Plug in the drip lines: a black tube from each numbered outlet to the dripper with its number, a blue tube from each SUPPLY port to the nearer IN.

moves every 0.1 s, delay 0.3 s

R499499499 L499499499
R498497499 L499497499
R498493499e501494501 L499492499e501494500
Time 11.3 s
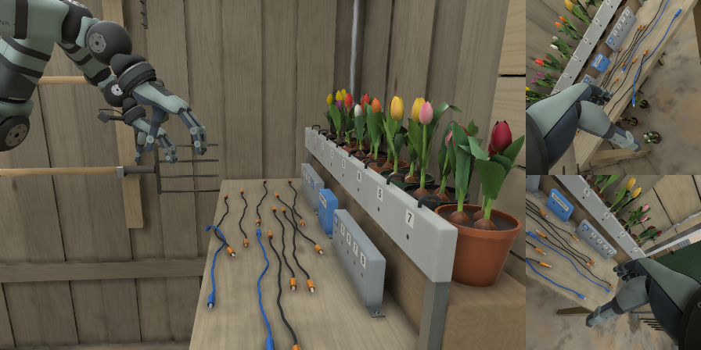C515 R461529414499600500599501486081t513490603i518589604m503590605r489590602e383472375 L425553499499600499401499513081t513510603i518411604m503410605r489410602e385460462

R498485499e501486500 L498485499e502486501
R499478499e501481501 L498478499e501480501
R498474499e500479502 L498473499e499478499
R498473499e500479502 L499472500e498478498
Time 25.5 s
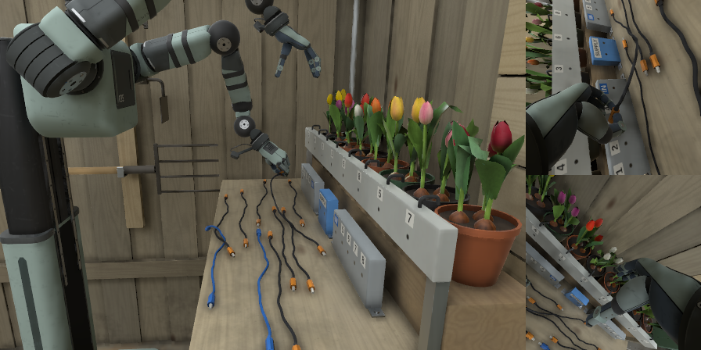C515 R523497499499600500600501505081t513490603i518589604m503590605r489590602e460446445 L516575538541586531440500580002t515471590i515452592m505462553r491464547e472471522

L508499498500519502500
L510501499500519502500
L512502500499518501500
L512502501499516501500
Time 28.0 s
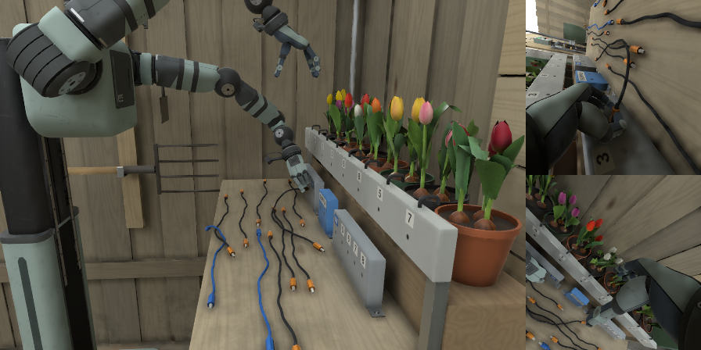C515 R522497499499600500600501505081t513490603i518589604m503590605r489590602e460446445 L532588534541591499500501600002t517471589i515452591m505462553r491464547e472501545

L504497499
Lt501477485
L501497499
L499498499t500482490i504519486
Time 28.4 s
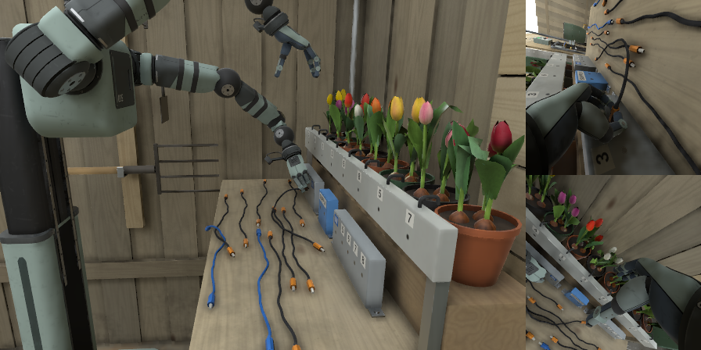C515 R522497499499600500600501505081t513490603i518589604m503590605r489590602e460446445 L532588535541591499500501600000t517470589i516452591m505462553r491464547e471502545

L499499498t500494497i501508496
L499499498t501500500i500501500
L499498499t501500500i500499500
L498498499t500500499
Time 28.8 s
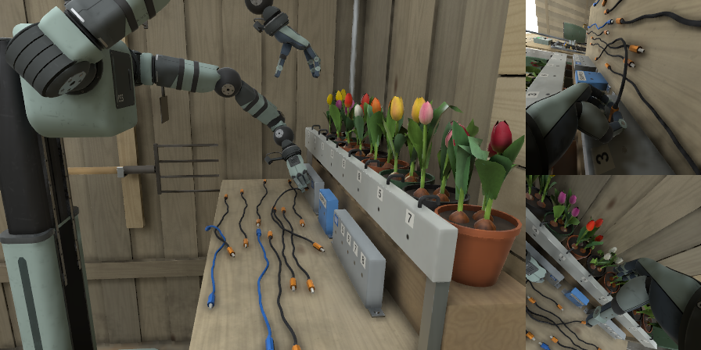C515 R523497499499600500600501505081t513490603i518589604m503590605r489590602e460446445 L532588535542591499500501600000t517470589i516452591m505462553r491464547e472501544

L495498498t500500499i500500499
L491498498t500503500i500498499
L489497498t499505501i500495499m500501503r500501502
L489497498t497506501i499494500m500500505r500502505
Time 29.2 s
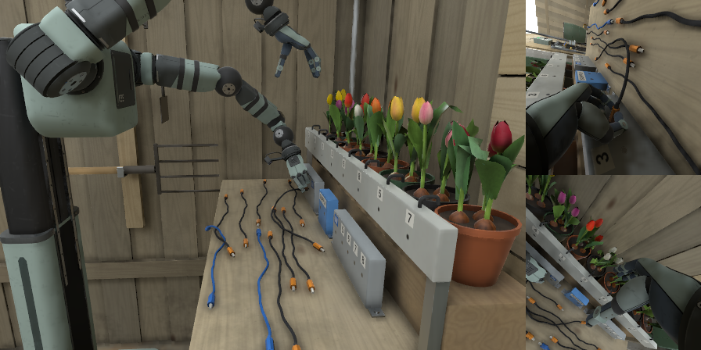C515 R523497499499600500600501505081t513490603i518589604m503590605r489590602e460446445 L532588535542591499500501600004t518472589i515450592m505462553r491464547e472500544

L493498498t497502501i499497500m500500505r500502506
Lm500500505
Lm500501504r500500504
Lm500501503
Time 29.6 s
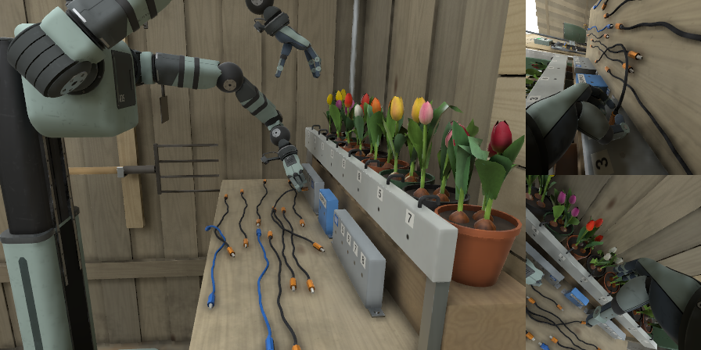C515 R523497499499600500600501505081t513490603i518589604m503590605r489590602e460445445 L529588534542591499500501600010t516477590i515445591m506463556r491465549e473497542

L498499499t500499500i500501500m500500502
L498499499t500495500i500504500
Li500504500
L498500499i501505500
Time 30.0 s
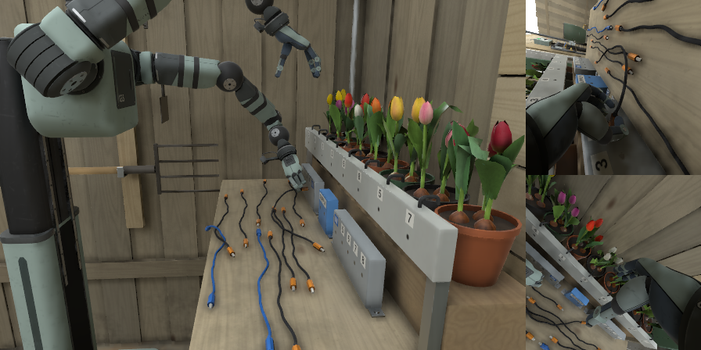C515 R523497499499600500600501505081t513490603i518589604m503590605r489590602e460446445 L529588534542591499500501600011t514477590i514444591m506464561r491466555e473497542

Li500505500
Lt500499500i500505500
L499498499t500499500i501505500
L500498499t500497500i501505500
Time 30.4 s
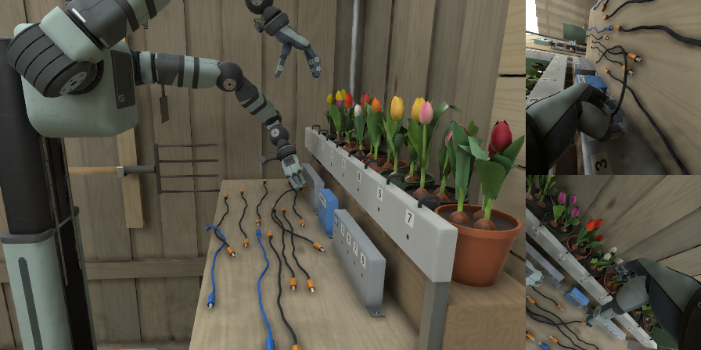C515 R523497499499600500600501505081t513490603i518589604m503590605r489590602e460446445 L528588534542591499500501600004t515473590i515448591m506463562r491466555e473497542

Lt500496500i500499500
L501498499t500500499i500501500
L503497499t500493496i501508495m500500499r500500499
L505497499t501487492i503515491m500500497r500500497
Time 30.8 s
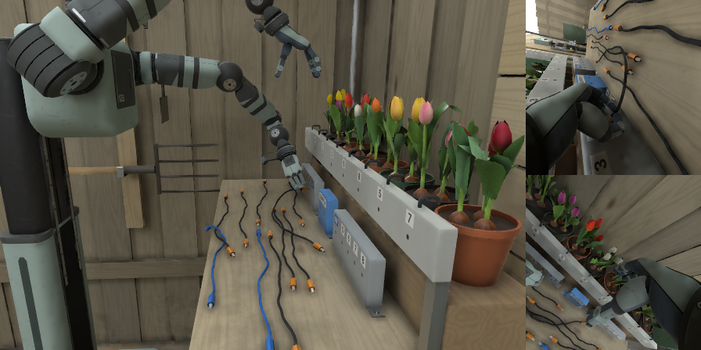C515 R523497499499600500600501505081t513490603i518589604m503590605r489590602e460446445 L528588534542591499500501600000t515471591i516454592m506463562r491466555e473497542

L507497499t502482489i504518487
L509496500i504517488m500500497r500500498
L511496500m500500497r500500498
L513496500r500500498
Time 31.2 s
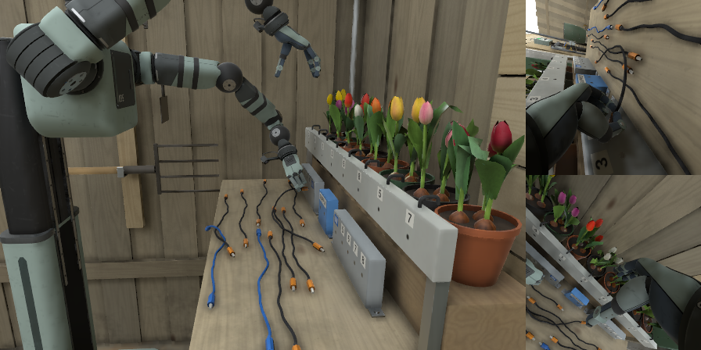C515 R522497499499600500600501505081t513490603i518589604m503590605r489590602e460446445 L529588534541591499500501600000t516470590i516455591m506463561r491466554e473498542

L515496501m500500497r500500498
L515495501
L516493500501499498500m500500498r500499498
L516493500m500500498r500499498
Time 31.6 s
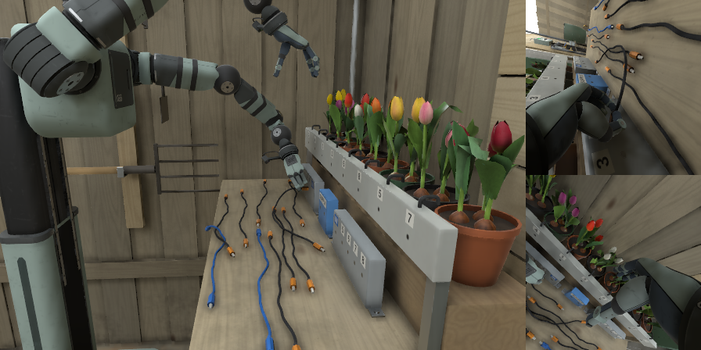C515 R522496499499600500600501505081t513490603i518589604m503590605r489590602e460446445 L530587534541591499500501600000t516469589i516455591m506463557r491466551e472500544

hold
hold
L514494500t501484491m500499499r500499499
L511494500t500489494i502510493m500500501r500500501
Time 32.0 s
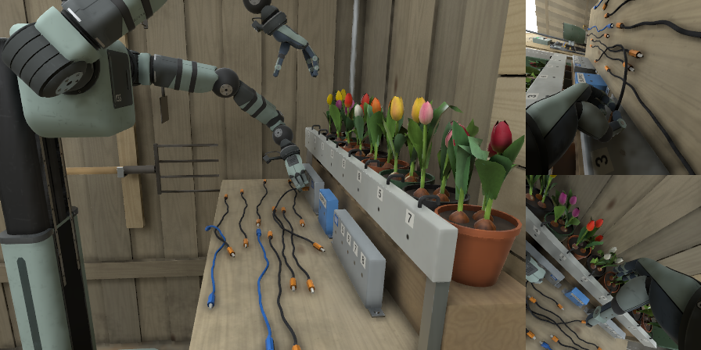C515 R521496499499600500600501505081t513490603i518589604m503590605r489590602e460446445 L531588534540592499500500600000t517469589i516455591m506463554r491465549e471502545

L509495499t499500499i500498499m500500505r500501504
L506496499t498508502i498490501m500501509r500500506
L503496498t498510504i498488502m500501507r500501505
L500496497t497511503i497488503r500501504
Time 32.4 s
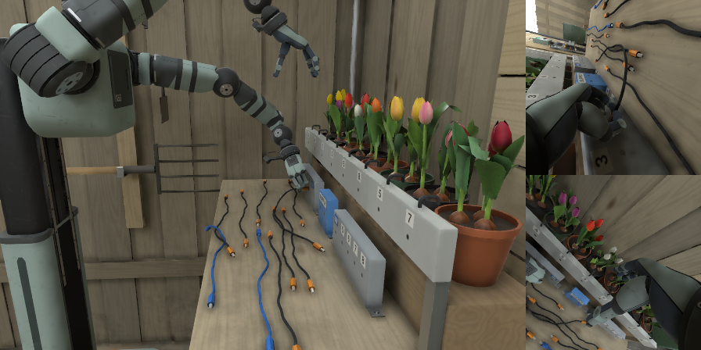C515 R522496499499600500600501505081t513490603i518589604m503590605r489590602e460446445 L530588534540592499500500600000t516469589i516455591m506462553r491465548e472501545

L497494496t499504500i497488503
L490494497i499497501
L486488498t500499499i500501500
L483485500500499500500i500503500
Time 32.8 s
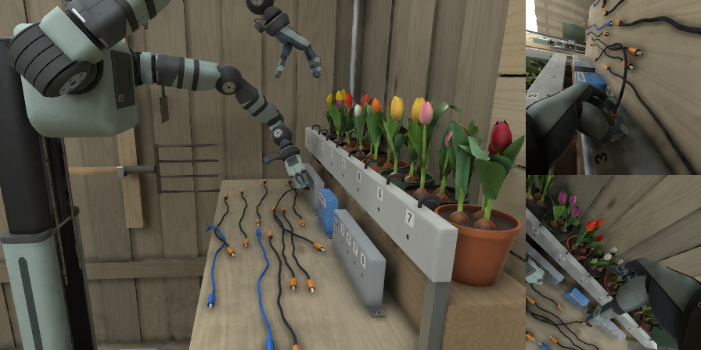C515 R523497499499600500600501505081t513490603i518589604m503590605r489590602e460446445 L532588535542591500500500600011t514478592i515445591m506464562r491466554e473499543

L482487498500495499500
L481490498500490499500i500501500
L477492497500485498500
L474493498500482498500
